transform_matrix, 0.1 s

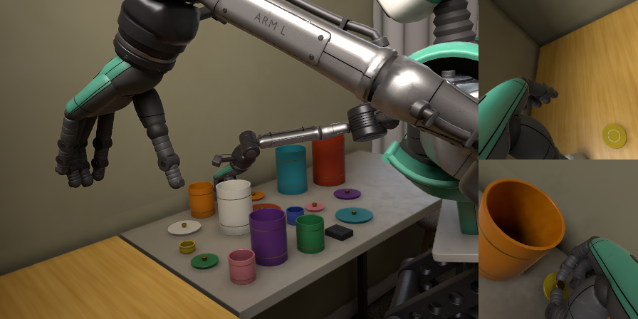R 677 -231 13, 4 -1 -100, 92 -38 4, 1, tips 18 34 106, 18 57 108, 6 44 70, -10 40 62, -21 39 56. L 356 496 346, -1 -1 -100, -100 -1 1, 96, tips 15 12 123, 21 -106 124, 4 -106 125, -13 -107 122, -28 -104 102. Base. Camera 24 850 477, 47 -85 -26, -88 -46 -8
right matrix: 0.379 0.925 0.036 0.677 0.925 -0.379 -0.013 -0.231 0.002 0.038 -0.999 0.013; gripper: 0.001; thumb: 0.018 0.034 0.106; index: 0.018 0.057 0.108; middle: 0.006 0.044 0.070; ring: -0.010 0.040 0.062; little: -0.021 0.039 0.056
left matrix: 0.007 -1.000 -0.012 0.356 -1.000 -0.007 -0.005 0.496 0.005 0.012 -1.000 0.346; gripper: 0.096; thumb: 0.015 0.012 0.123; index: 0.021 -0.106 0.124; middle: 0.004 -0.106 0.125; ring: -0.013 -0.107 0.122; little: -0.028 -0.104 0.102
base: 0.000 0.000 0.000

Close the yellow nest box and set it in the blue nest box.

right matrix: 0.314 0.949 0.036 0.666 0.949 -0.314 -0.011 -0.223 0.001 0.038 -0.999 0.047; gripper: 0.000; thumb: 0.019 0.041 0.103; index: 0.020 0.051 0.105; middle: 0.006 0.044 0.067; ring: -0.010 0.040 0.060; little: -0.020 0.040 0.054
left matrix: 0.007 -1.000 -0.011 0.356 -1.000 -0.006 -0.005 0.496 0.005 0.011 -1.000 0.346
